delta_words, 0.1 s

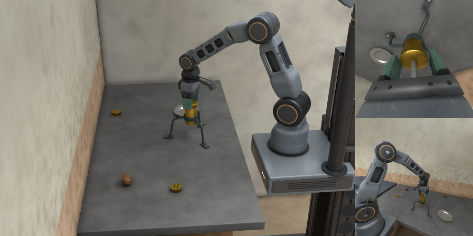R 31 902 1733, 0 100 0, -36 0 -93, 66. Base. Camera 1069, -1 49 87, 100 3 0

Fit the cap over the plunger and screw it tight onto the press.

R right 1 up 1 away 1 ccw 7 open 7 B500500500
